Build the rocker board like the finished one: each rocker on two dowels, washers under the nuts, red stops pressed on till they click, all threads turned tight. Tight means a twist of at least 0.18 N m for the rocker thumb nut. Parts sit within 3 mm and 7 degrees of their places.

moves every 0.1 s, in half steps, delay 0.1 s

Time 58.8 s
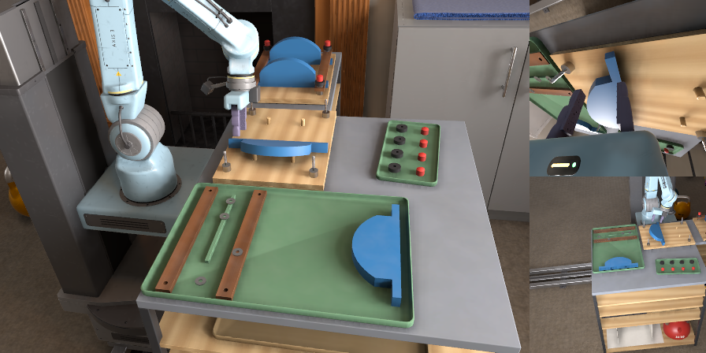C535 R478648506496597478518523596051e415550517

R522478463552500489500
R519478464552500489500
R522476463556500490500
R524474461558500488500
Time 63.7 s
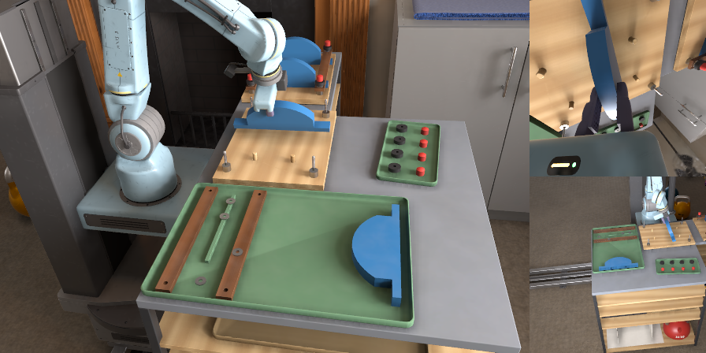C535 R496637517505595531517469593021e423550514

R510486554456502508500
R507498537471500504500
R503512521
R501512508
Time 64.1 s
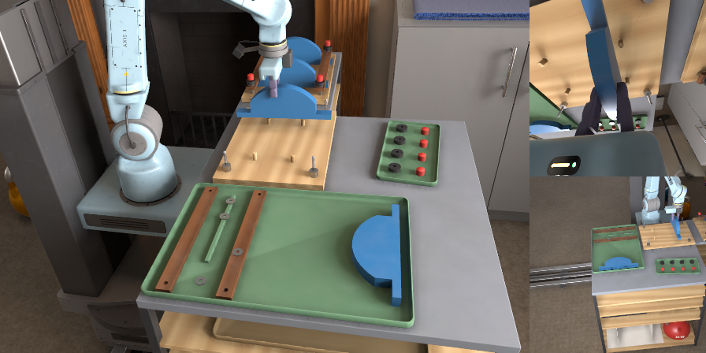C535 R499635529501600500518500598021e425551517

R501504504500502500500
hold
hold
hold
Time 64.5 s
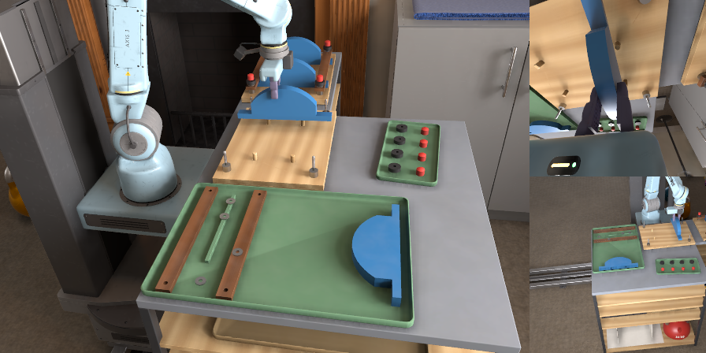C535 R499637530501600500519500598021e426551518

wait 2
R501500508
R502502516
R504504517
R504504513
R503506508502500500500
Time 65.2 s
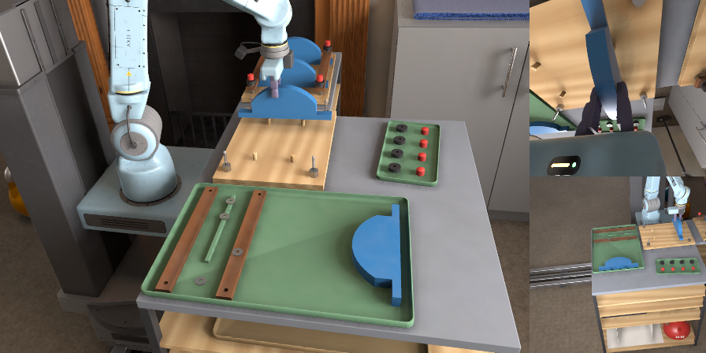C535 R499637532501600499519500598021e427551518

R501510504
R500514502
R500516502
R500510500
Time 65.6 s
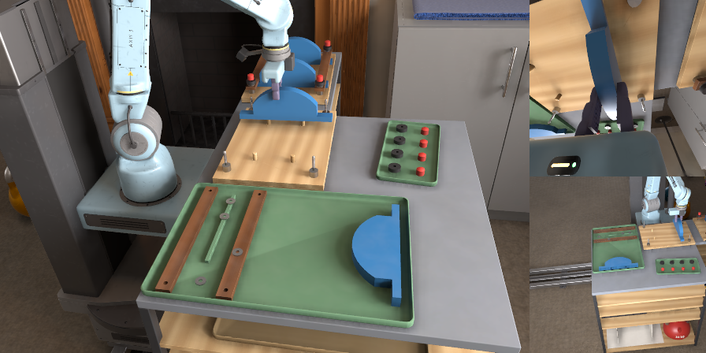C535 R500640534500600500519500598021e429551518

hold
hold
hold
R500512500
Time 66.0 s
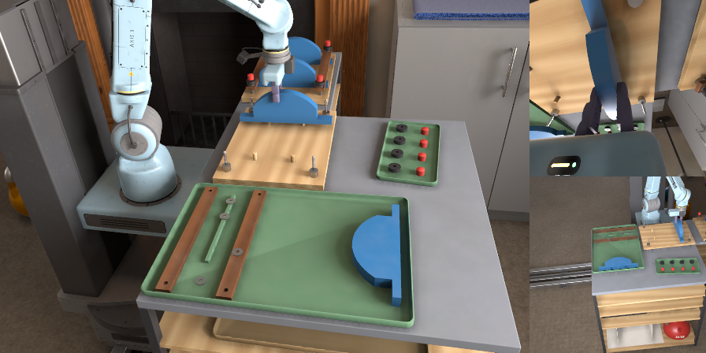C535 R500641534500600500519500598021e430552519

R500524500
R500518500
hold
hold
R498502500500498500510
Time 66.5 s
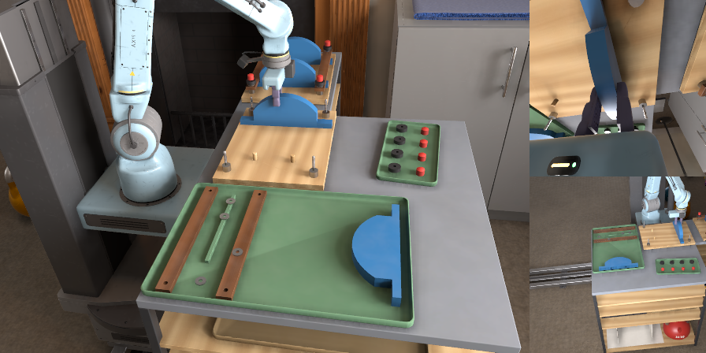C535 R500644534500600500519500598021e431552519

R498500500500498500508
R500500500500500500500
hold
hold
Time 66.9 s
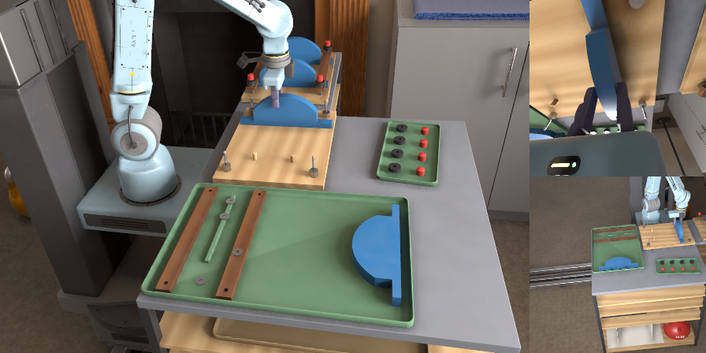C535 R500644534500600500519500598030e431552519

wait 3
R500476502
R500454502
R505452497
R512462484500502500492
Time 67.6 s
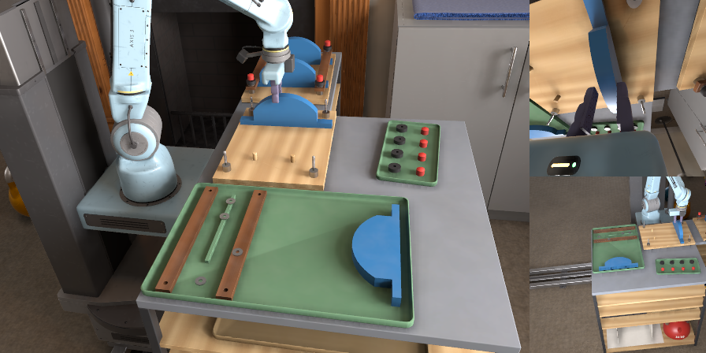C535 R500639534500600500519500598030e429551519

R524482461500516500500
R535502440500532500500
R543514423500540500500
R549516412500542500500
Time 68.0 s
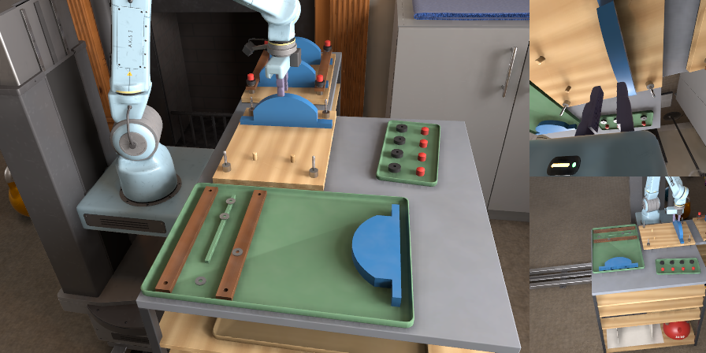C535 R505635526500600500531500595022e430552517

R552518408500542500500
R554518407500542500500
R554516407500540500500
R554518407498540500500
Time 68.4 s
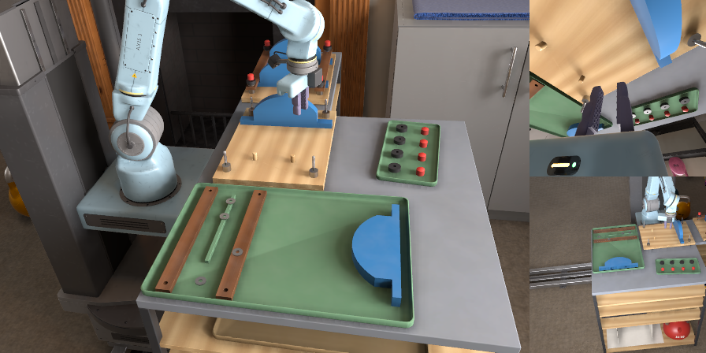C535 R516638506500600500559499581022e442555514

R552516408498542500500
R552516408500542500500
R552518408500540500500
R552518408498540500500e561540458
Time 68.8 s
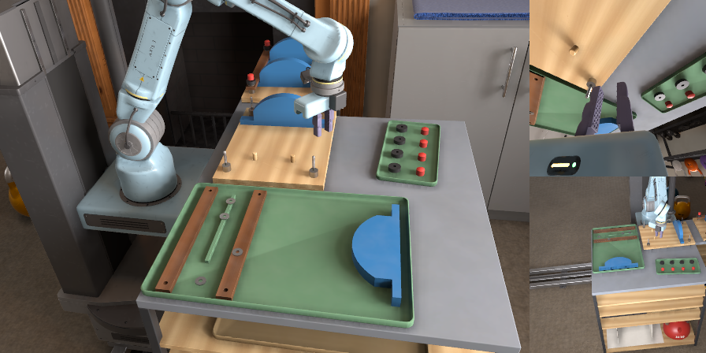C535 R528642486500600500581500558022e456561508

R552518408500542500500
R552516406500542498500
R553516409498542498500
R553516409498540500500
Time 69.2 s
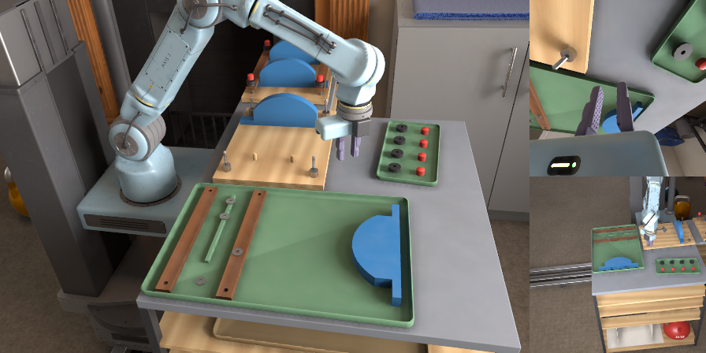C535 R539646465500600500595500530022e469570498

R554518407500540500500
R552518408500542500500
R546516418498540500500
R540516429498534498500
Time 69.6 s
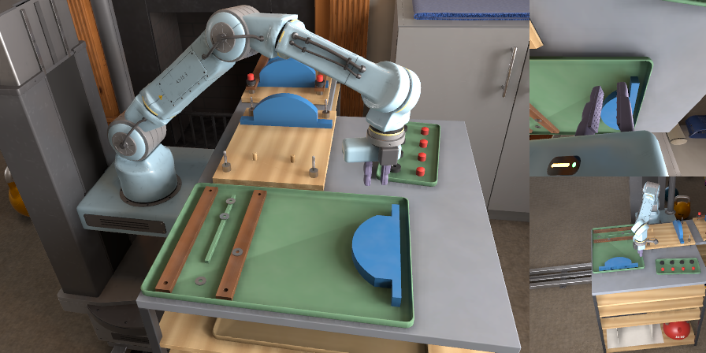C535 R551649445499600500600501498022e483586487

R527518453500520498500
R514520476500508500500
R507514491
hold
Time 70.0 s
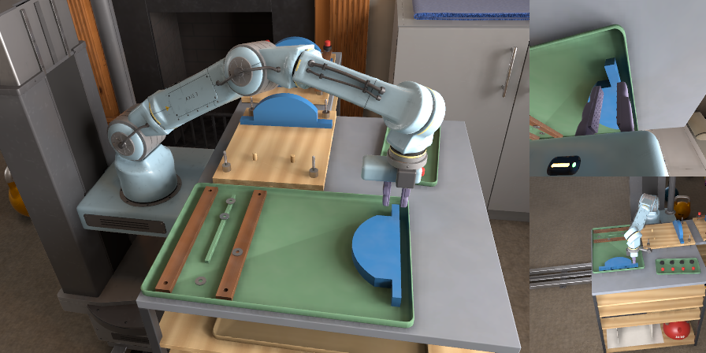C535 R557653434499600500598501481022e490599479

hold
hold
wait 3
R500504500
R498506500
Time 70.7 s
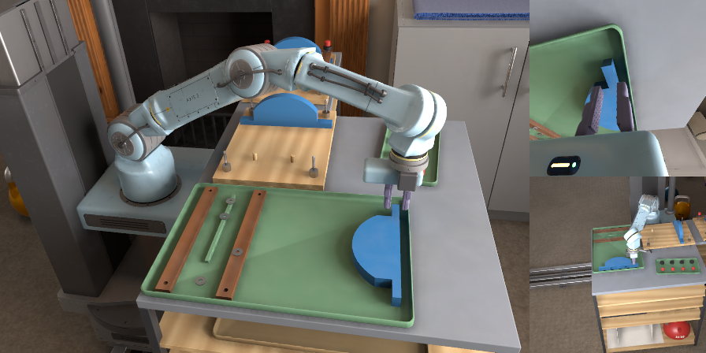C535 R558654434500600500598500481022e490600479

R498512500500502500500
R500518500
R498528500
R496532501
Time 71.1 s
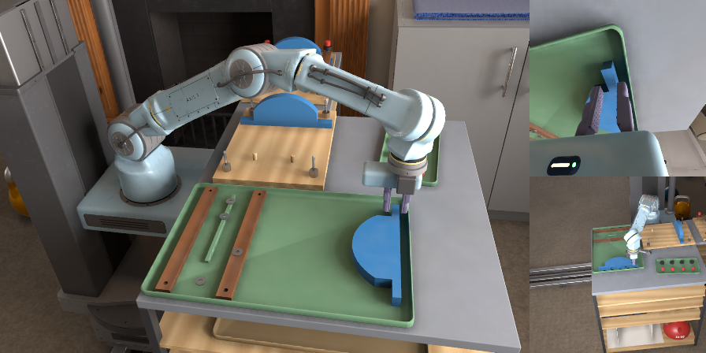C535 R557656434500600500598500481022e490600479

R498524502
R500510500
hold
R498500500500500500479
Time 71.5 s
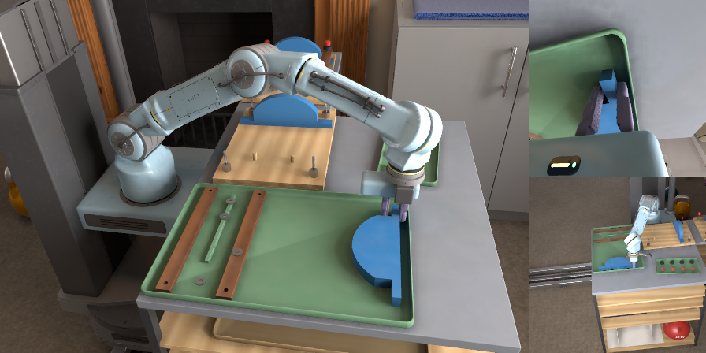C535 R557661434500600500598500481022e490600479

hold
hold
hold
hold
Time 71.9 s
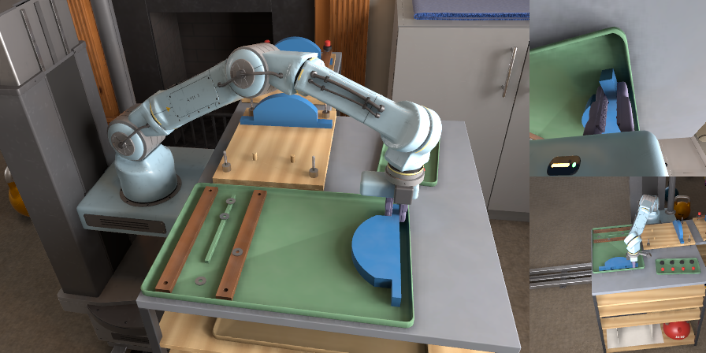C535 R557661434500600500598500481014e490600479

hold
hold
hold
R500476500
R497450504
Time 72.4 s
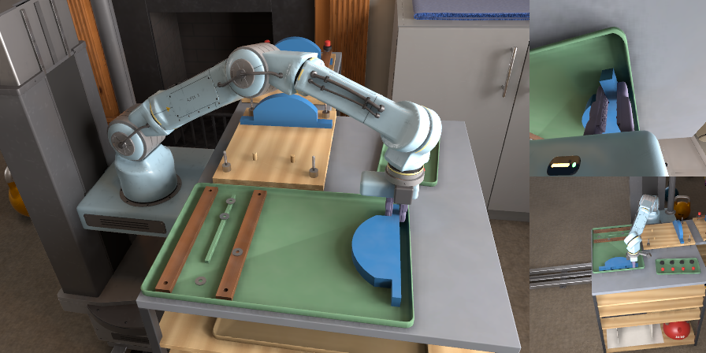C535 R557661434500600500598500481013e490600480

R484428512
R474426525498496500500
R463442533496484501500
R458466536493470503500
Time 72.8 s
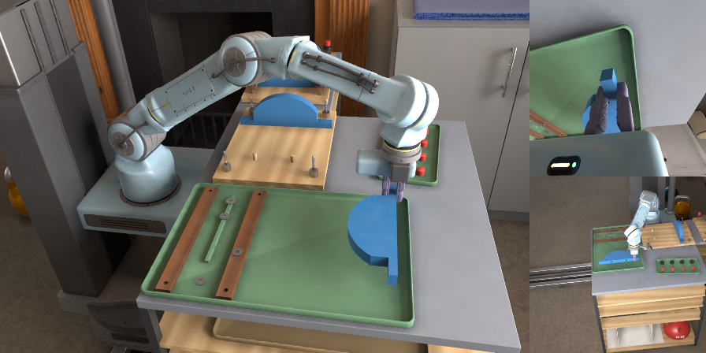C535 R554648437500600500598500482013e486592482

R447482547491462505500
R435488555489458505500
R429492561489458505500
R428494562489460507500
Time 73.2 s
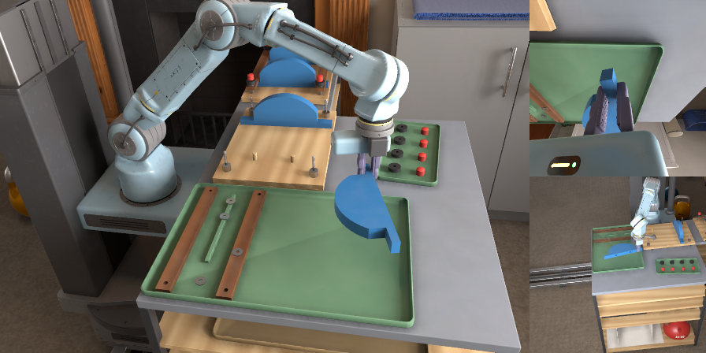C535 R542643447499600494600501509013e475576492

R428494564491460509500
R428496564491460509500
R428496562491462509500
R428494564491462509500
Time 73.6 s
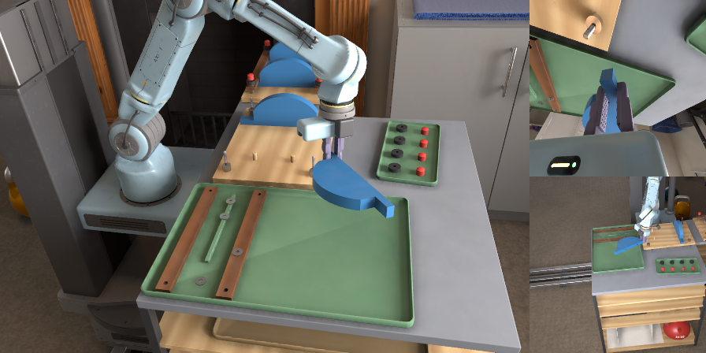C535 R526642461498599486592507539013e460563503

R430494563491462509500
R428494562490462511500
R428494562492462511500
R428494564492462511500
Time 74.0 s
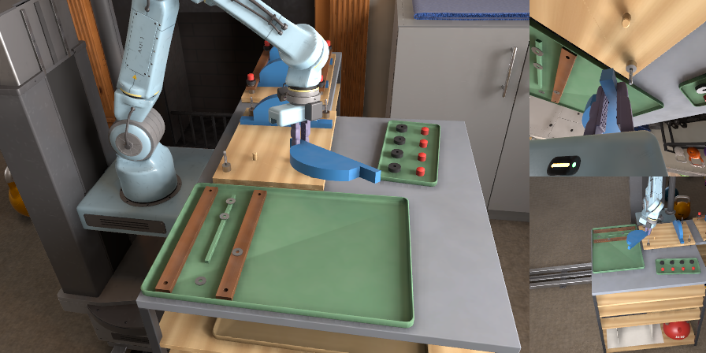C535 R510642475496598479576517563013e444556510

R430494563492462513500
R430494563492462513500
R428496562492462513500
R431496561492462513500
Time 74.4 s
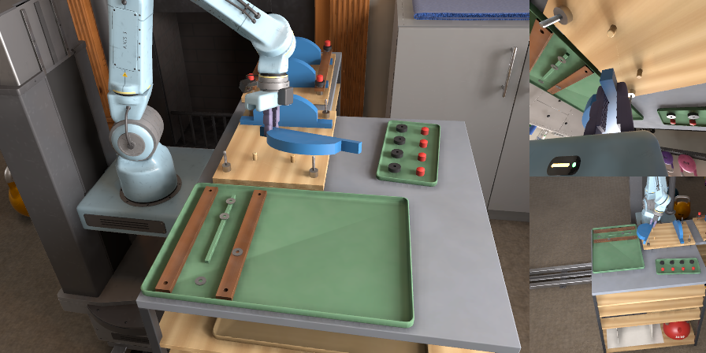C535 R494641489495596472552527581013e427551514

R442500552492460517500
R454506542492460517500
R463518533494474511500
R468528528
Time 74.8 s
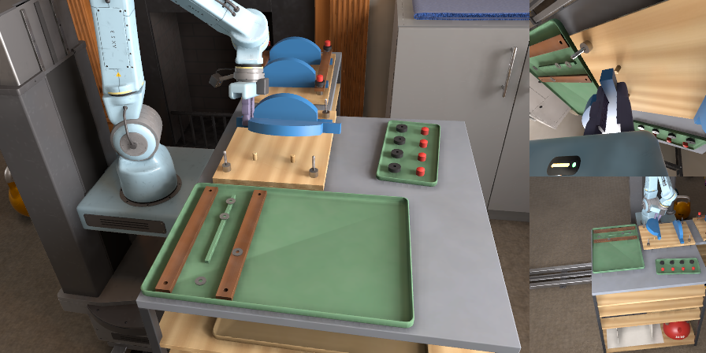C535 R481641500493593464522536591013e416550516

R477538521
R484544514
R493544509
R497538504
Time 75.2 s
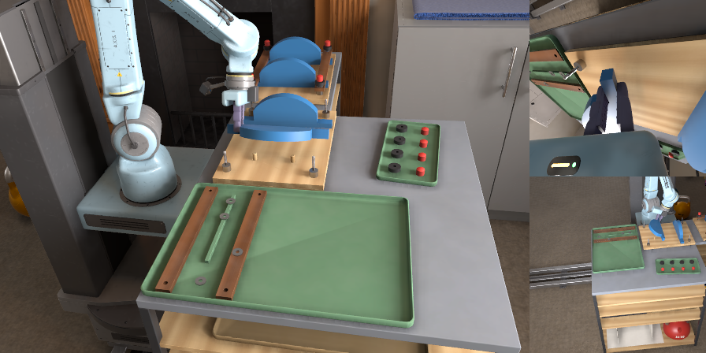C535 R476649505493593463517538591013e417550516

R498522502
R500506500
hold
hold
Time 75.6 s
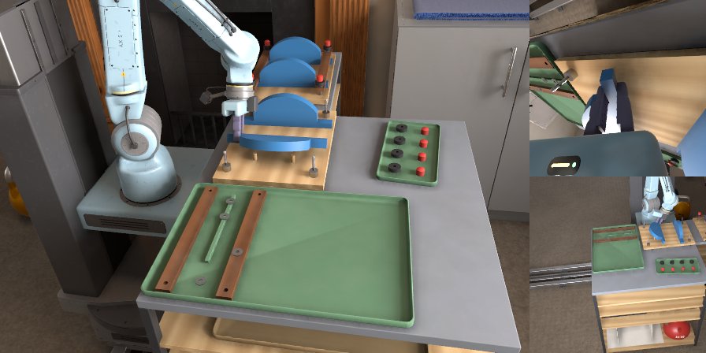C535 R475655506493593463518537591013e421550517

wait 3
R500502500498500498500
R500506500
R500512500
R500516500
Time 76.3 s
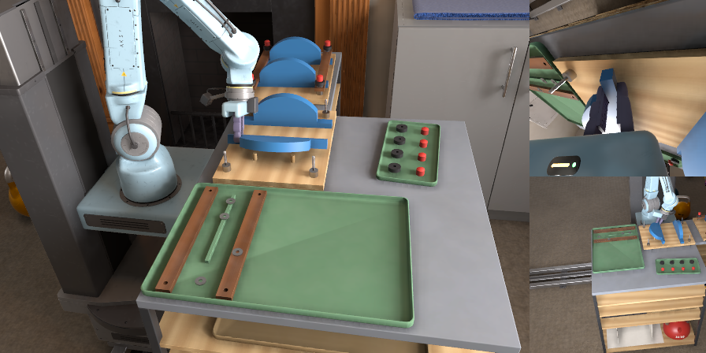C535 R475656506493593463518538591013e422550517

R502514500500498498500
R502508500
hold
hold
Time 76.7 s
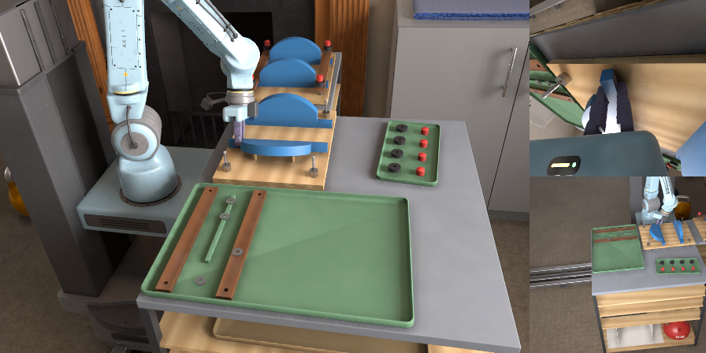C535 R475658506494593463517537591013e424551517

R500500500
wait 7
R500500500500500500510
R500500498500500500505
hold
hold
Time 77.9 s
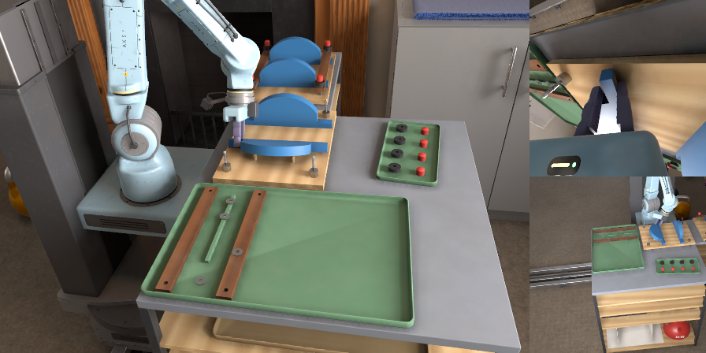C535 R476658505494593463517537591019e424551517

hold
hold
R501480510
R503460519500500500532
R508456511508500497500
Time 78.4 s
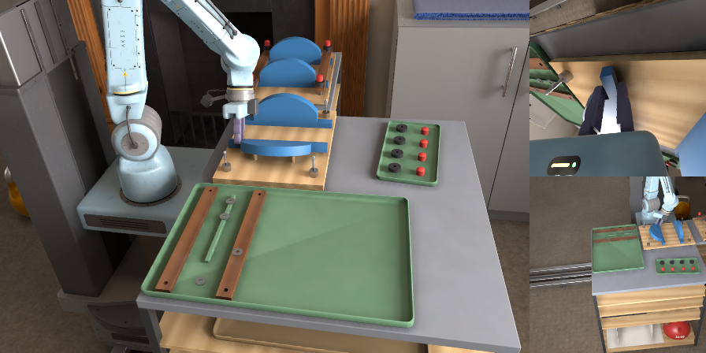C535 R476655507494593463517537591019e423551517

R512464498521500497500
R513472482537500495500
R518480470549500493500
R519480464554502490500
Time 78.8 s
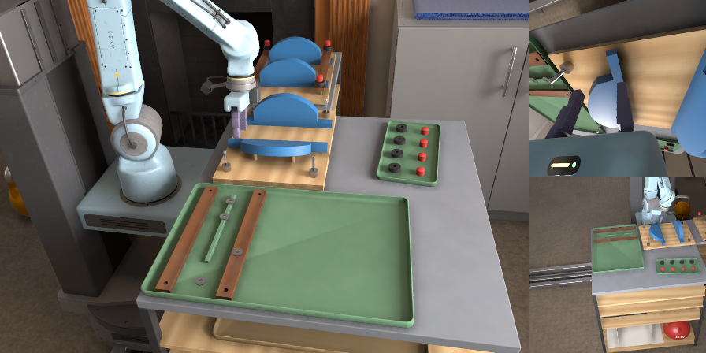C535 R478648505497598483518517597051e415550515

R521478465552500489500
R519478464552500489500
R522478463554500490500
R522476463554498490500
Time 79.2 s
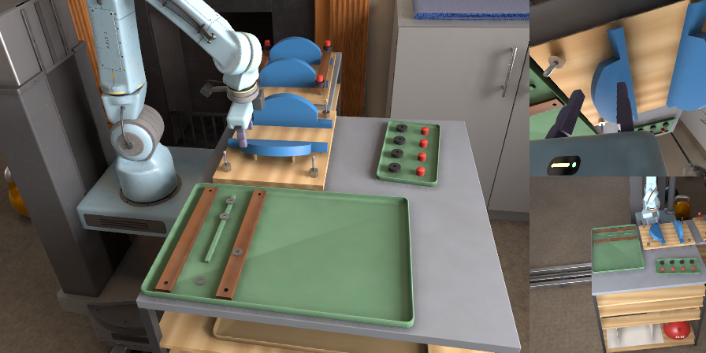C535 R483643497504597523519476595051e416550512

R522474463556498488500
R522472463561500486500
R521476465561500486500
R518490474550500489500e579526455
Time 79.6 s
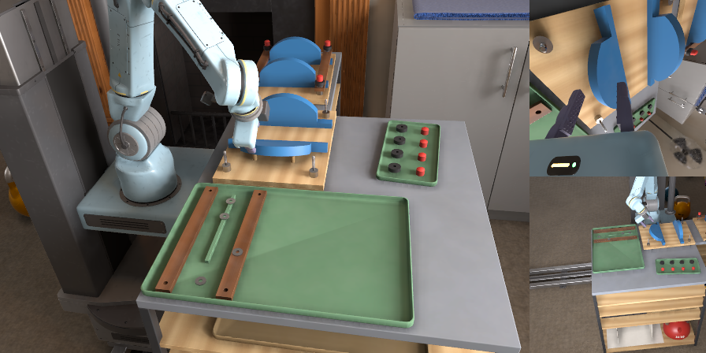C535 R487637489512577562515437576051e431552506

R514504484535500493500
R512520500517498496500
R507528507
R501518508
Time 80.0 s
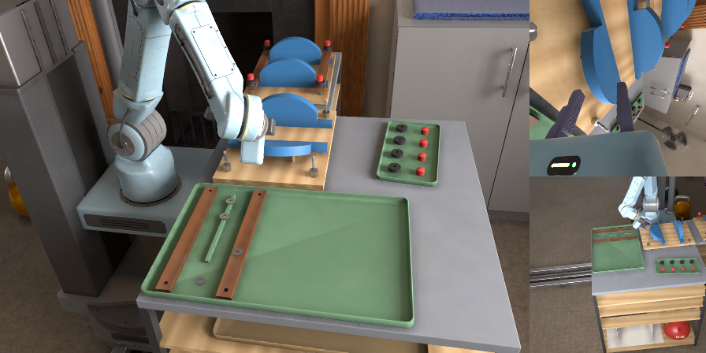C535 R491639486515561577511421561051e444557498

hold
hold
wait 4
R502504502
R503508507500498502500
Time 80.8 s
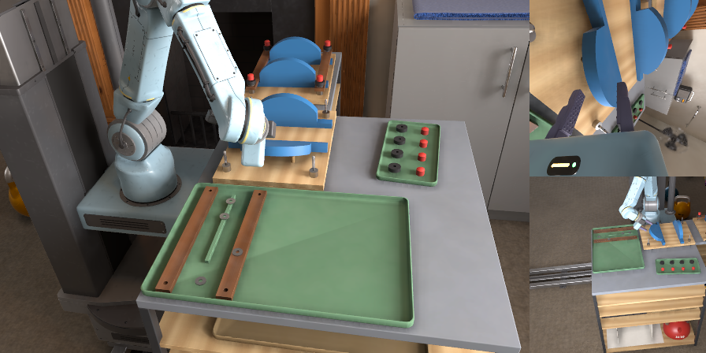C535 R491641487515562577511421561051e445558498

R504512513
R505516519
R505518521
R503516521
